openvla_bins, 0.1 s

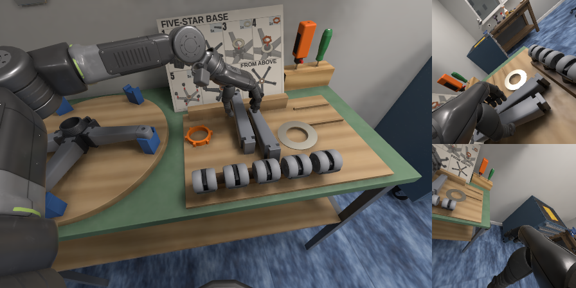R 436 89 118, 7 66 75, 37 -71 60, 96, tips 15 -12 123, 21 106 124, 4 106 125, -13 107 122, -28 104 102. L 75 -95 520, 17 64 75, -98 22 4, 50, tips 15 -14 124, 20 -80 126, 4 -79 125, -13 -80 122, -27 -82 109. Base. Head 22 39. Camera 431, -7 -66 -74

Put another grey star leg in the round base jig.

128 128 128 128 128 128 255 128 128 128 128 128 128 128 128 128 128 128 128 128 128 128 128 134 134 128 128 128 134 128 128 128 128 128 128 128 128 128 128 128 128 128 128 128 128 128 128 128 128
